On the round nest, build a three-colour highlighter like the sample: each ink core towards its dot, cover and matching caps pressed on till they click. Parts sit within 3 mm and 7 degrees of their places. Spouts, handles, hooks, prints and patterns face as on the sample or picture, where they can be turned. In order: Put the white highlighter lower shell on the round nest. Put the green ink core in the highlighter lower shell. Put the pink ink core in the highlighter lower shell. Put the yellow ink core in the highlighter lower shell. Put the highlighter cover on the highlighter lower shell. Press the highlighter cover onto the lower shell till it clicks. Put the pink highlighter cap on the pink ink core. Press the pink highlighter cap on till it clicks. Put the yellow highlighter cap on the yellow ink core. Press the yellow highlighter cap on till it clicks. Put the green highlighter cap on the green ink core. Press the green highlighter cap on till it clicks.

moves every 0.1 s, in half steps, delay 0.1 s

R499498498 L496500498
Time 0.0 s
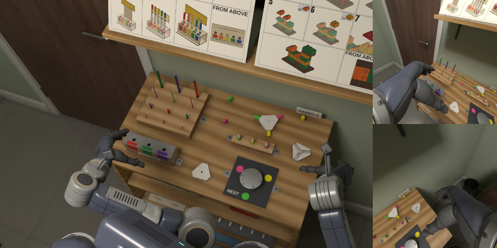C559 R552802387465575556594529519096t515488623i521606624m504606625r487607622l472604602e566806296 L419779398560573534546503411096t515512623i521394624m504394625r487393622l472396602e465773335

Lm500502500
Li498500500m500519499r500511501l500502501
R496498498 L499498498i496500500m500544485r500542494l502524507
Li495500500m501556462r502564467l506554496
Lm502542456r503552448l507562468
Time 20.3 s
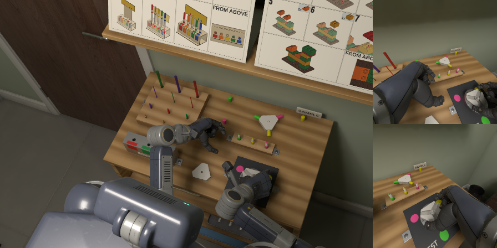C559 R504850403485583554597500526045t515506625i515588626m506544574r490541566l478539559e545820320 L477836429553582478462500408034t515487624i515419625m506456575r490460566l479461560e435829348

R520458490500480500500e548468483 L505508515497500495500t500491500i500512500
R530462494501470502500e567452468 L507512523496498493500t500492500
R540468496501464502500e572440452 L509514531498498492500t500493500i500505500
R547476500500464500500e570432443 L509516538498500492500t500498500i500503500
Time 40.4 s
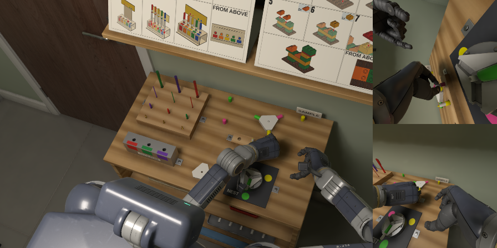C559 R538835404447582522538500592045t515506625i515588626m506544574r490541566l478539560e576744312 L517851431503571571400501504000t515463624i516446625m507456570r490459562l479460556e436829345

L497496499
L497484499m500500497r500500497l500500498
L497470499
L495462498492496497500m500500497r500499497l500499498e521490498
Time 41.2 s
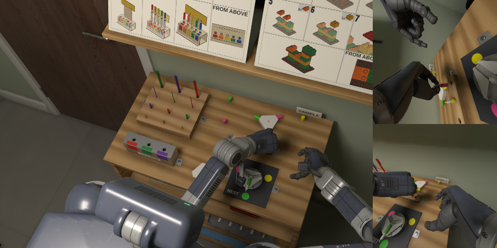C559 R538835404447582522538500592045t515506625i515588626m506544574r490541566l478539560e576744312 L515843430504581559400506498000t514463624i517446625m507455564r490459557l479459552e441827346

L479482488466488490500
L478486486465488488500t503491497i501509497r499498499
L477488485465488488500t503494498i501506498m500500501r500499500
L477494485466488490500t502496499i500505499m500501502r500500501l501501502
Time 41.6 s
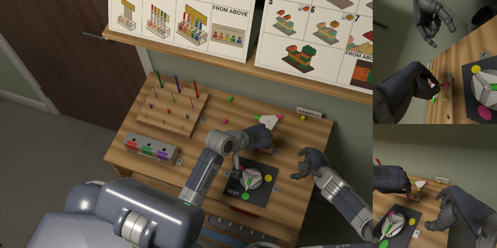C559 R538835404447582522538500592045t515506625i515588626m506544574r490541566l478539560e576744312 L511840426507593536402512486000t514463624i516446626m507455562r490457556l478458551e444825347

L475496485466488490500m500501503r500501502
L475498485465488488500r500501502l501501502e514490502
L475498485465486488500i501505498m500500502r500500502l500500502
L477500485466488490500
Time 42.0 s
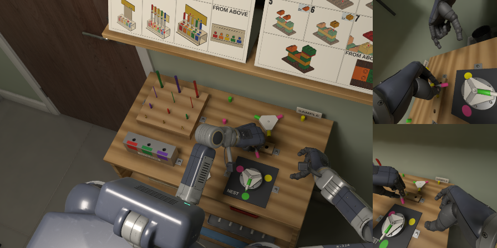C559 R538835404447582522538500592045t515506625i515588626m506544574r490541566l478539560e576744312 L507839422513598512405516474000t515464624i516446626m507456565r490458558l479459553e447823348

L475504485466488490500t502494498i501505498r500500501
L475508485466488490500
L475510485466488490500t501493498l501500500
L476510487466488490500i501506498r500500499
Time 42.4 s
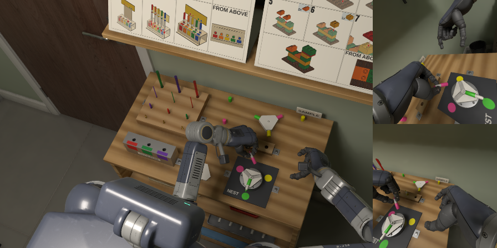C559 R538835404447582522538500592045t515506625i515588626m506544574r490541566l478539560e576744312 L502841418520597488409514461000t516464624i516445626m507456566r490458559l478459554e447823348

L476512487465488488500m500500499l500500499
L478516486465488488500i501507498l500500499
L479518488466488490500
L480520487466488490500t501493498r500500499e506496504
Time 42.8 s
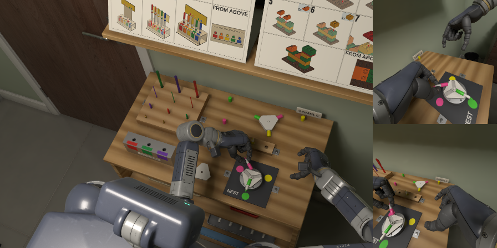C559 R538835404447582522538500592045t515506625i515588626m506544574r490541566l478539560e576744312 L498844415531589466414510449000t515464624i516445626m507455565r490458558l478459553e447823349

L481522489466488490500m500500499
L487520491471490490500i501508497r500499499l500500499
L488518495475492490500t501492498
L491514495481494494500m500500499r500499499
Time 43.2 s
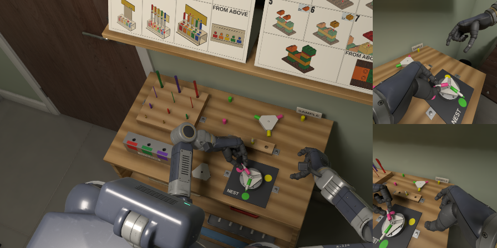C559 R538835404447582522538500592045t515506625i515588626m506544574r490541566l478539560e576744312 L496848412541576449419503441000t515464624i516446626m507455565r490458558l478459552e447823349

L492508497489496496500
L495504498l501499499
hold
L499500498500500500500
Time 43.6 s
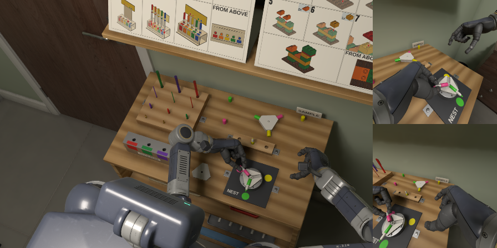C559 R538835404447582522538500592045t515506625i515588626m506544574r490541566l478539560e576744312 L495849412544571445421501439000t515464624i516446626m507455564r490457557l478459551e447823350

hold
hold
L498500501497498499500
L498502501495496498500
L498506501495496498500
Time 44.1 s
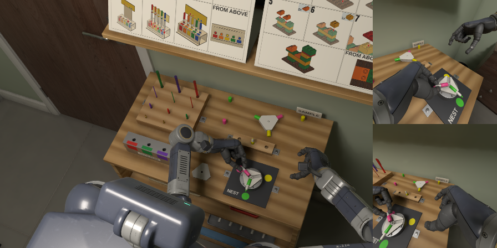C559 R538835404447582522538500592045t515506625i515588626m506544574r490541566l478539560e576744312 L495850412545570444422500438000t515464624i516446626m507455564r490457557l479458551e447823350

L497510499
L497510499
L497506499
L497502499
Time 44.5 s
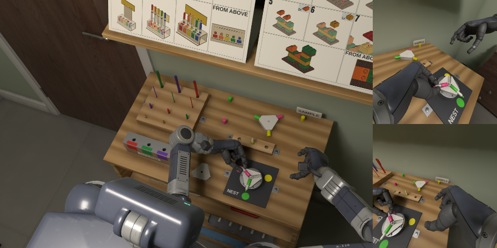C559 R538835404447582522538500592045t515506625i515588626m506544574r490541566l478539560e576744312 L495852412546569443422499437000t515464624i516446626m507455564r490457557l479458551e447823350

Lt501494498i501505498
Lt500498499i500502499
Lt500501500i500499500
Lt500502500i500498500
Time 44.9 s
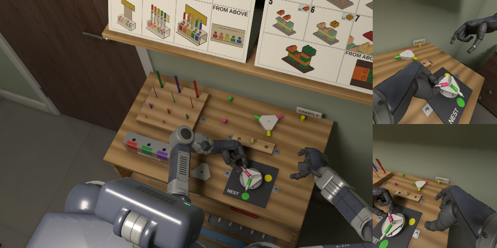C559 R538835404447582522538500592045t515506625i515588626m506544574r490541566l478539560e576744312 L495852412546569443422500437000t515464624i516445626m507455564r490457557l479458551e447823350

Lt500503500i499497500
Lt500504500i499496500
Lt500505500i499493500m500499503r500500503l500501501
Lt500503500m500500504r500502506l501502505
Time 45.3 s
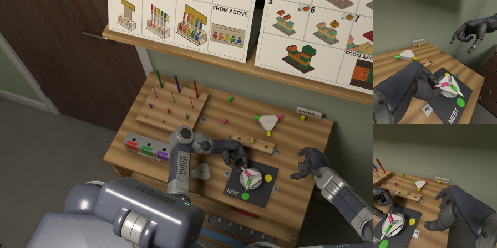C559 R538835404447582522538500592045t515506625i515588626m506544574r490541566l478539560e576744312 L495852412546569443422499437004t515468624i516442626m507455564r490457557l479458551e447823350

Lr500501504l500501504
Lm499503505l500501503
Lm499502505r500500502l500500502
hold
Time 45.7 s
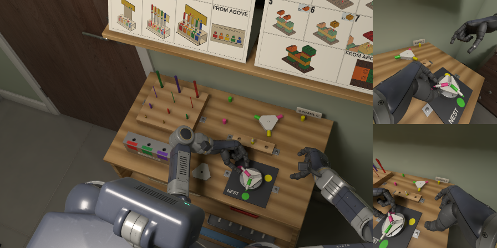C559 R538835404447582522538500592045t515506625i515588626m506544574r490541566l478539560e576744312 L495852412546569443422499437008t515470624i515437626m506457570r490458562l478460555e447823350

Lm500500502l500500502
Lm500499502r500500502l500500502
hold
Rt500502500i500498500 L497496499
R492500502500498496500t500510500i500490500 L495486503r500501501l500500501
R486500507502496490500 L489472510500498500500m500500501
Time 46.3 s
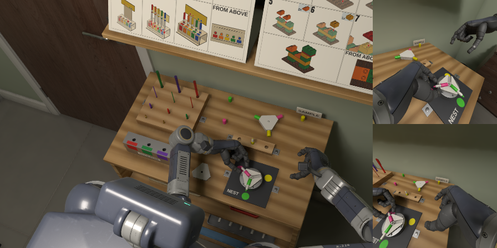C559 R538835404447582521538500592044t515507625i515587626m506544574r490541566l478539560e576744312 L495851412546569443422499437009t515470624i515436626m506457574r490459565l478460558e447823350

R477500516500492482500t500510500i500490500 L474456519502490504500l500501501
R468500522498490474500t500509500i500488500 L460448528505478506500
R461500526498488468500t500509500i500488500 L442452537507470510500e505496502
R459500525499488465500t500509500i500493500 L430464543508468512500l501500500e503496505
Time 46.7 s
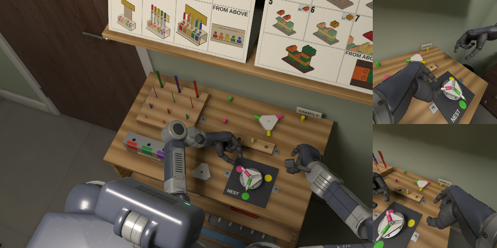C559 R534835408459590518532495595024t515519625i515573626m506544574r490541566l478539560e577749313 L489842417549572451430499428009t515470624i515436626m506457574r490459566l478461559e448822351

R459500525499486467500t500504499i500492498 L425474548510466511500e497500508
R459500526499486467500t501519494i503479493m500500498r500500498l501501498 L423482548510466511500e494504510
R459500526499486465500t500504499i500494499m500500501r500499500l501500500 L431484540507470510500e496502511
R459498525499486465500t501514496i502488496m500500499r500500498l500500499 L443484534507474510500e499498512
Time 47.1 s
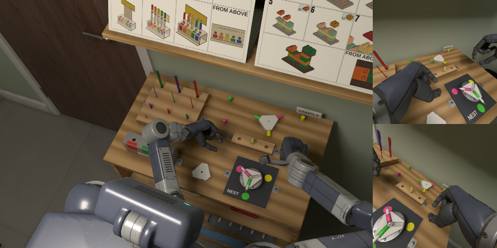C559 R526836413482597514520490597002t515533622i517556622m506544573r490541565l479539559e575754323 L473837429553579469451499413009t515470624i515436626m506457574r490459566l479461559e447823352

R459498525499486467500t499493503i498512504m500500501r500500501l500500501 L460486524505482506500
R459500525499488467500i499510502m500500501 L476488514504490503500
R460500524499488467500e456488575 L487494506501494502500
R460502524499486467500e451484573 L496498500501498502500
